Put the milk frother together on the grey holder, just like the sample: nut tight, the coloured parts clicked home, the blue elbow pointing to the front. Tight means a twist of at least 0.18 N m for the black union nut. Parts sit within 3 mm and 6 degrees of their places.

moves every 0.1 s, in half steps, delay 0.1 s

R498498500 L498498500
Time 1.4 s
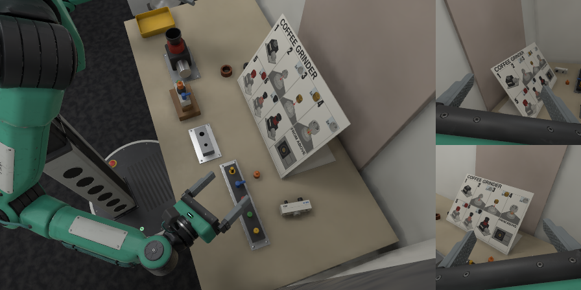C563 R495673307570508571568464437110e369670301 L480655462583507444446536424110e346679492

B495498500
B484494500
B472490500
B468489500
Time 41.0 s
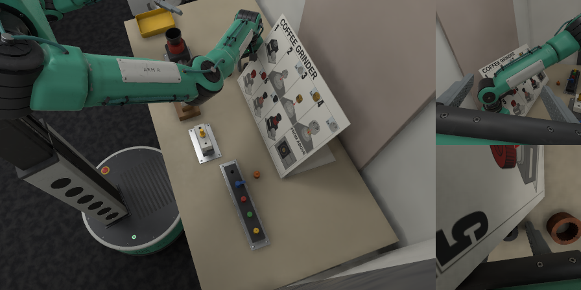C563 R514737448500600500405500469054e477651368 L471655452583507444446536424110e336679482

R498488498500500502500
R498478496
R500468496
R500464496
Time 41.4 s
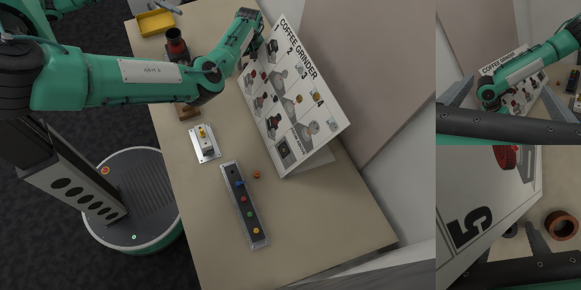C563 R514734447499600500405499469054e478651367 L471655453583507444446536424110e336679482

R500466496
R498474496
R498486496
hold
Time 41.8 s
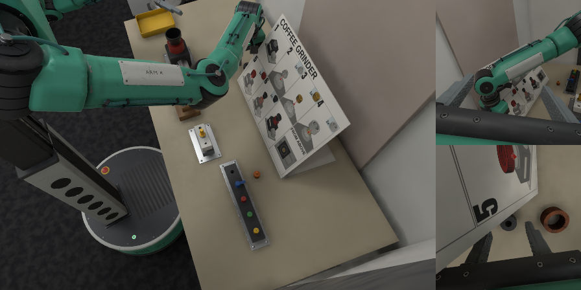C563 R514728447500600500405500469054e480650364 L471655452583507444446536424110e336679482

hold
R498508498502498500500
R498518500
R498530498
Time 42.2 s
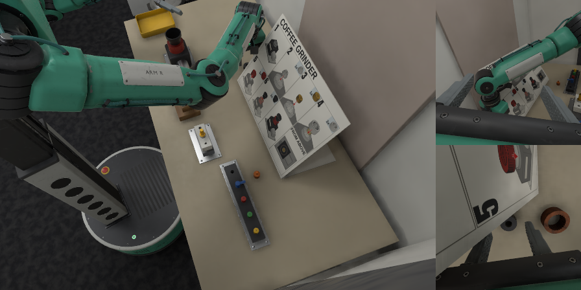C563 R514730447499600501405500468054e480650364 L471655452583507444446536424110e336679482

R498536498500500498500
R498530498
R500516498
R500506498
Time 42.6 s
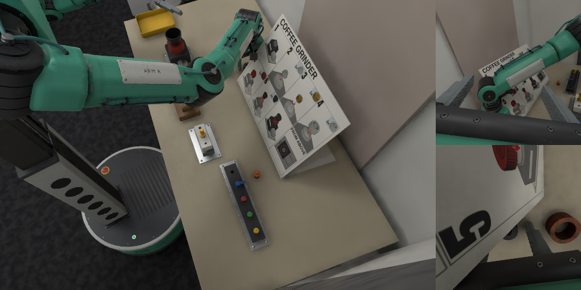C563 R514737447500600500405500468054e477651367 L471655453583507444446536424110e336679482

hold
hold
hold
R500488496
R498478496
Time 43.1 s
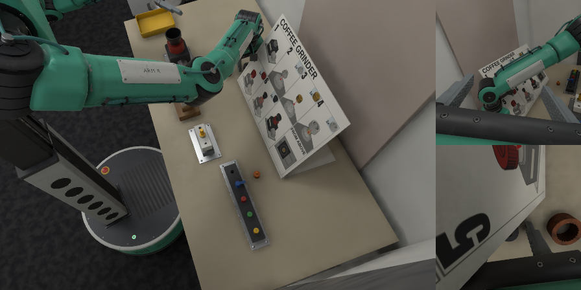C563 R514737448500600500405500468054e477652367 L471655452583507444446536424110e336679482

R498468496
R500462496
R500466496
R498474498
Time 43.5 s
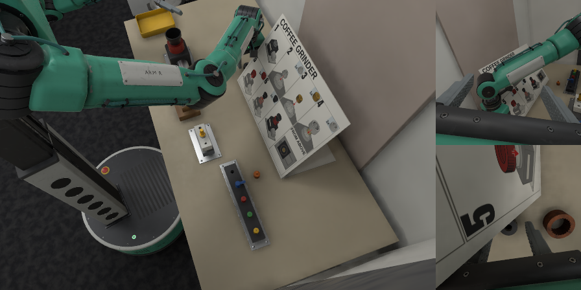C563 R514731447500600500405501468054e479651364 L471655452583507444446536424110e336679482

hold
R500494498
hold
hold
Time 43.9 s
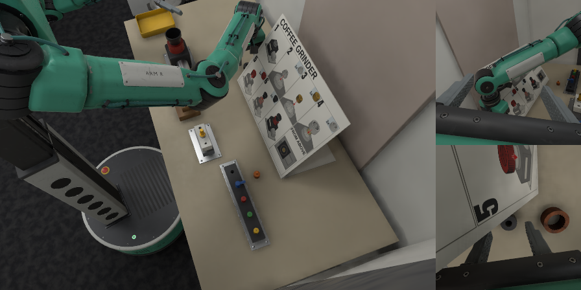C563 R514728447500600500405500468054e480650363 L471655452583507444446536424110e336679482

R498508496498500500500
R498518496
R498530498
R498536500
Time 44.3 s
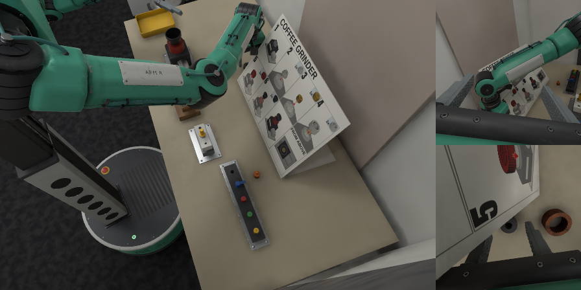C563 R514731447500600499405500468054e479650365 L471655452583507444446536424110e336679482

R496528498
R498516496
R498506498
hold
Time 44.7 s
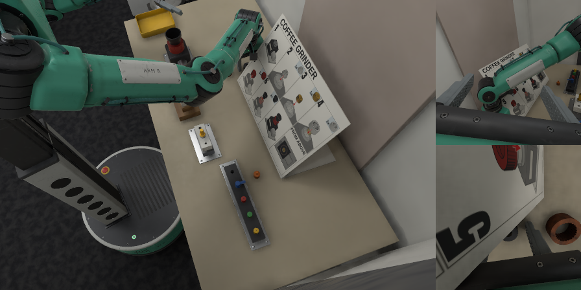C563 R514737447500600499405500468054e477652367 L471655453583507444446536424110e336679482

hold
hold
R500498496500502502460
R500498496500500502460
R498496498500500500460
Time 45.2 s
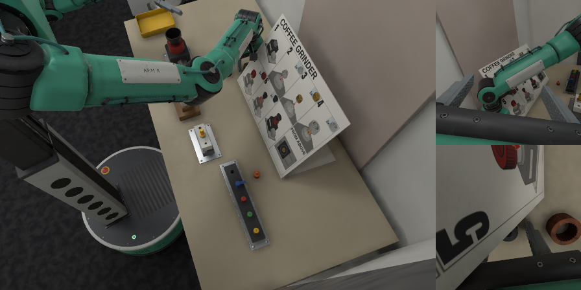C563 R514737447500600499405499469044e476652368 L471655452583507444446536424110e336679482

R498496498500500498490
R498498498500500500490
R500498496500500500490
hold
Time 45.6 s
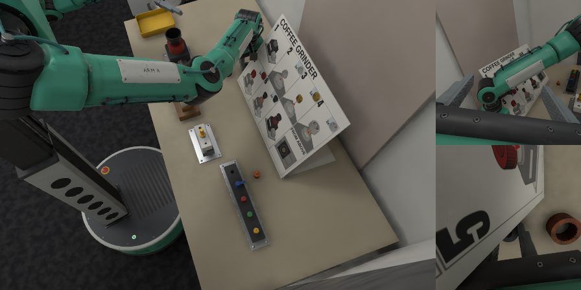C563 R514737447500600499405499469028e476651368 L471655452583507444446536424110e336679482

hold
R498498498
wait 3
R498490496
R498480496502498500500
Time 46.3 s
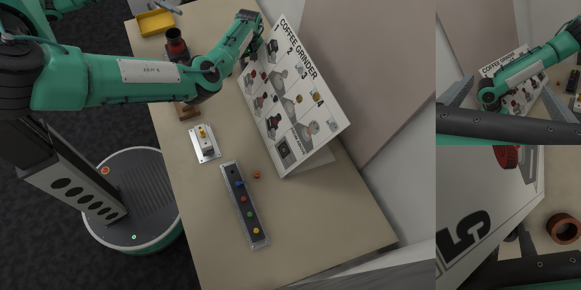C563 R514737447500600499405499469028e477651368 L471655452583507444446536424110e336679482

R496464488502490500500e521492476
R488450478500478500500
R479438456500458500500
R469434437500436502500
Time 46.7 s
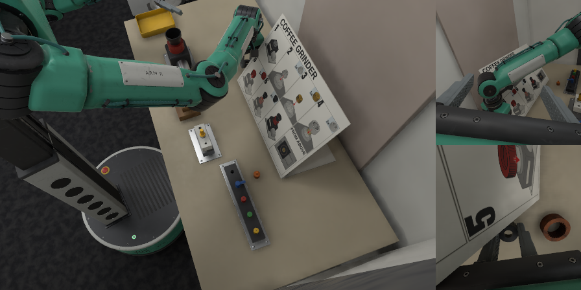C563 R513730446500600500408500461028e481651362 L471655453583507444446536424110e336679482

R458436415498418502500
R450444401498404500500
R444456393498400500500
R442466389498400502500e530466387
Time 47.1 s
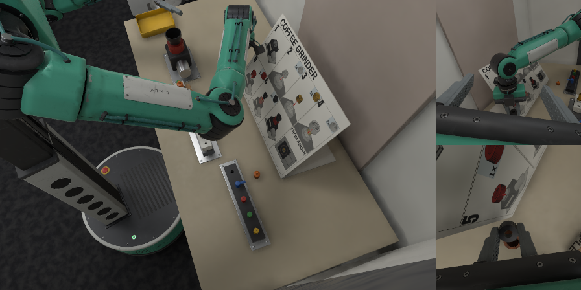C563 R505717429501600500445501417028e489648339 L471655452583507444446536424110e336679482

R440474387498398502500
R440480387498398502500
R440484385500400500500
R440486385500400500500
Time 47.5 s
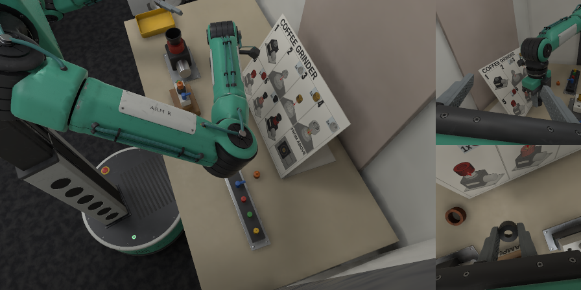C563 R491710403500600501525500403028e494639308 L471655452583507444446536424110e336679482

R440488385498398500500
R442490387498400500500
R446496397500410500500
R452504413500422500500
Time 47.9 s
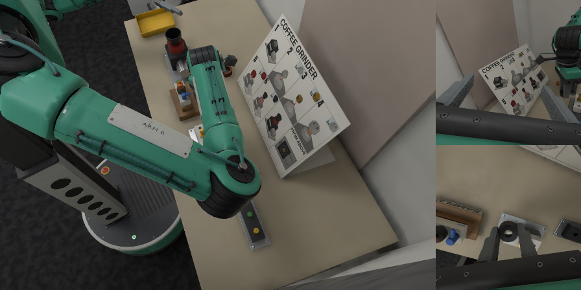C563 R480708382500600501579500439028e493631292 L471655452583507444446536424110e336679482

R467512439500444500500
R479518462500466500500
R488518482498484500500
R496514494
